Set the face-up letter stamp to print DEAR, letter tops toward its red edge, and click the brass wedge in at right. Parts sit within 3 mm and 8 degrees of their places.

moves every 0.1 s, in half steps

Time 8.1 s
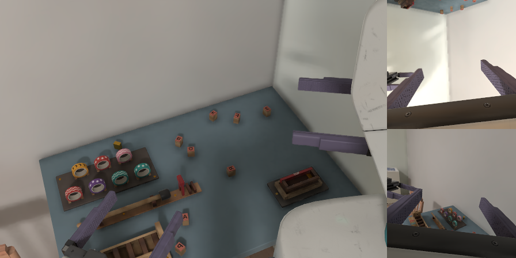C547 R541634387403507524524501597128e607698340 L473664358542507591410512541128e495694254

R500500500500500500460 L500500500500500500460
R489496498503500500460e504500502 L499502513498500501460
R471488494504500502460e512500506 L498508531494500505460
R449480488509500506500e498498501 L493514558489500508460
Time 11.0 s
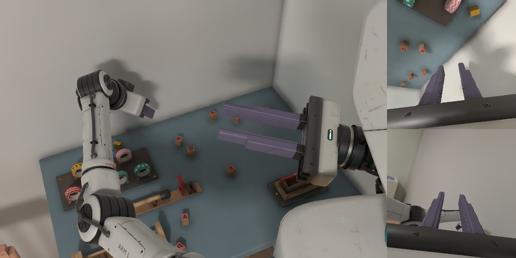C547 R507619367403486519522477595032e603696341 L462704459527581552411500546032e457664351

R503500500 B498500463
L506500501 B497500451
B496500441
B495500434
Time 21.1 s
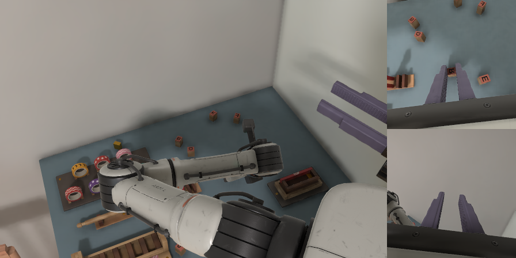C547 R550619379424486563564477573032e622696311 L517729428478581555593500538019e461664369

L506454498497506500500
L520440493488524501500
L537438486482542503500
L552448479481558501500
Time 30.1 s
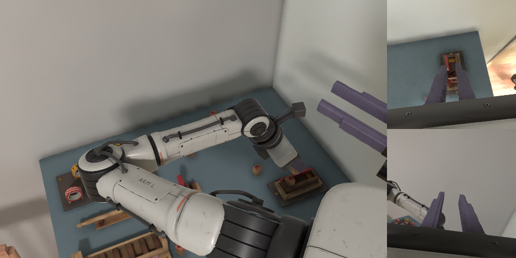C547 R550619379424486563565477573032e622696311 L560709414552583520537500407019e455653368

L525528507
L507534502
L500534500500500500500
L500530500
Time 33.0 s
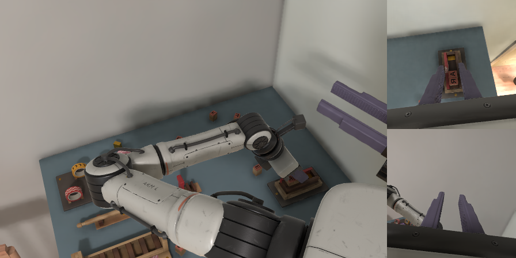C547 R550619379424486563564477573032e622696311 L559717414550584522542499409032e457658368

L476482515485452513500
L470492520485438516500
L467496522486434515500
L465500521491434512500
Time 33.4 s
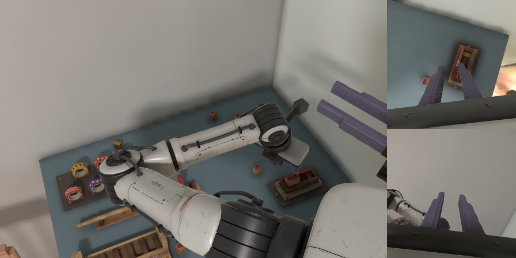C547 R550619379424486563564477573032e622696311 L552715418528591531579497438032e463661372

L465502521496432511500
L465500521500430510500
L465500521504430509500
L465502521508432507500
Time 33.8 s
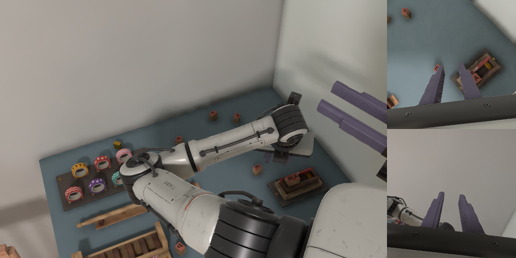C547 R550619379424486563564477573032e622696311 L545715423502592540599503487032e471667375

L465504521512432506500
L465504521518434504500e539522509
L467504519521436502500
L469508518523440501500
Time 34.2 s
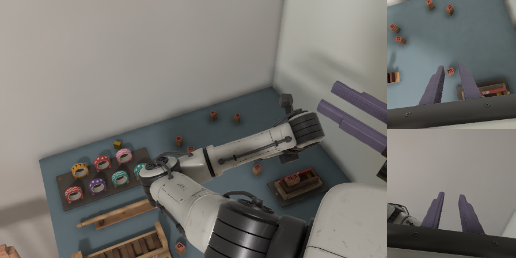C547 R550619379424486563564477573032e622696311 L537716427478586547593504537032e480673377

L473516515521450502500
L483522507516470501500
L492526503507488500500
L498516501
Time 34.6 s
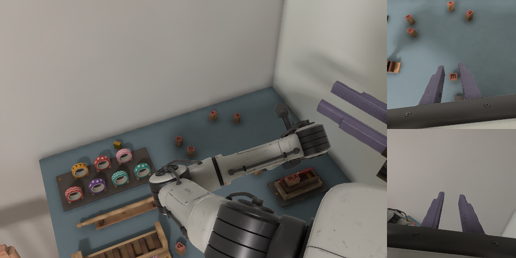C547 R550619379424486563564477573032e622696310 L534721429468581549584500555032e484677375

L500506500
hold
hold
L500516500
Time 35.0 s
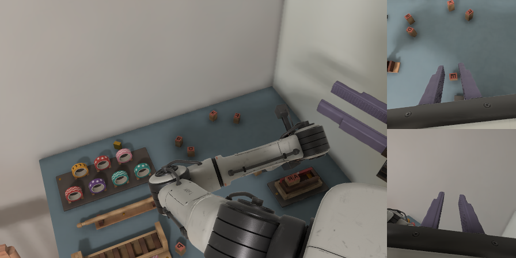C547 R550619379424486563564477573032e622696310 L534722429468581549584500554032e484677375

L501532502
L500536500
L502530499
L502516499
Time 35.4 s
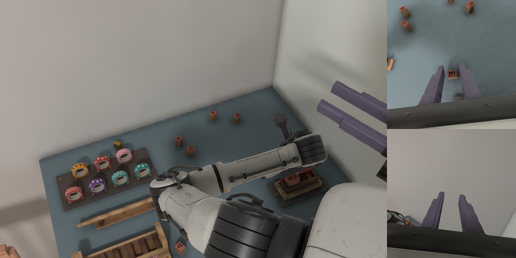C547 R550619379424486563564477573032e622696310 L534729429468581549584500555032e484679373

L500506500
hold
L498500501500500500476
L500498500
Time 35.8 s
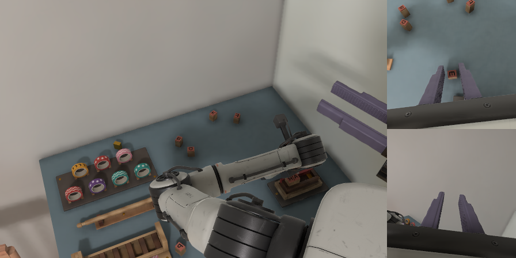C547 R550619379424486563564477573032e622696310 L534729429468581549584500554032e484680373

hold
hold
hold
hold
L500480500500502500500
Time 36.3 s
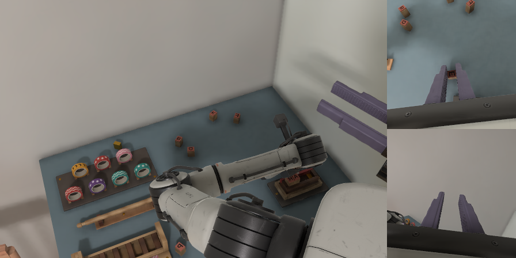C547 R550619379424486563564477573032e622696310 L534729429468581549584500554019e484680373

L502458499497506500500e496482515
L514444495490520500500e490470520
L526438488483538500500
L534448485477554499500
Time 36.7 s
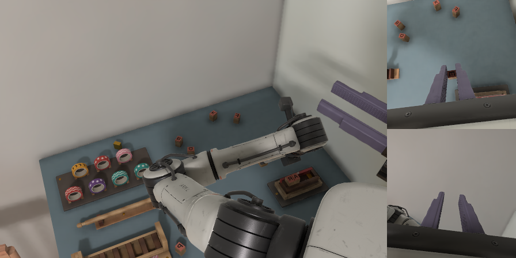C547 R550619379424486563564477573032e622696310 L538716427479586547594503535019e481674377

L538464484476564498500
L543476484482568496500
L543482481485570493500
L543486481490570493500
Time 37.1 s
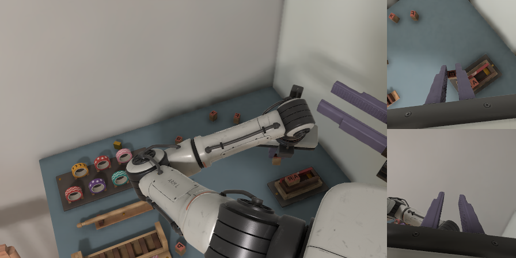C547 R550619379424486563564477573032e622696310 L547711423506592539598502482019e474667377

L543488484496570491500
L543492484500570490500
L543494481504570489500
L543496481511570487500
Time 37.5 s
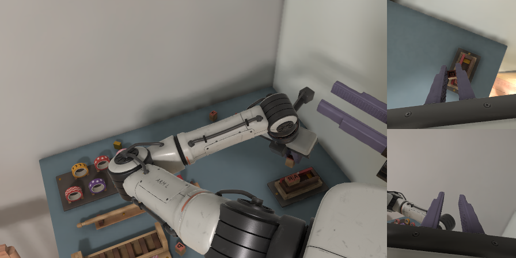C547 R550619379424486563564477573032e622696310 L557709419532590531575496434019e467662374

L540498480514568485500
L537504483517562483500
L532508486518552484500
L520520490513532491500
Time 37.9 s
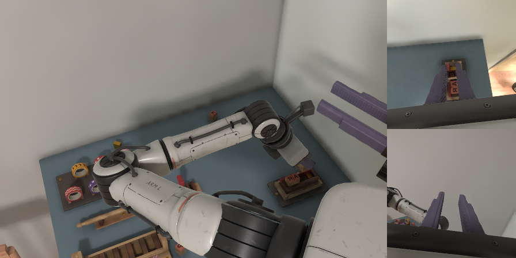C547 R550619379424486563564477573032e622696310 L565710416553581523540499409019e460659370

L508532497505512496500
L502534499
L500530500
L500518500
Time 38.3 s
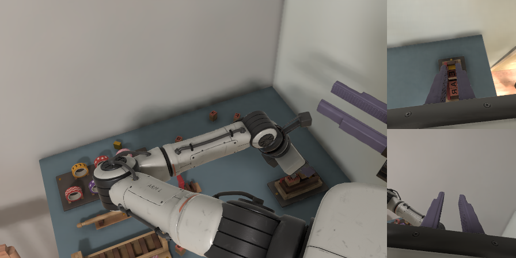C547 R550619379424486563564477573032e622696310 L565717416554581522538500408019e460661369

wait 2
L500500500
L499502498
L497506500
L497508500
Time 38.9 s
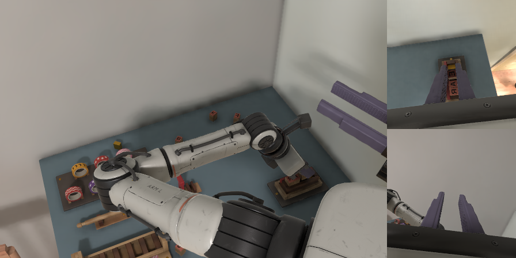C547 R550619379424486563564477573032e622696310 L565718416554581522538500408019e460662368

L497508500
L497508500
L499508498
L499508498
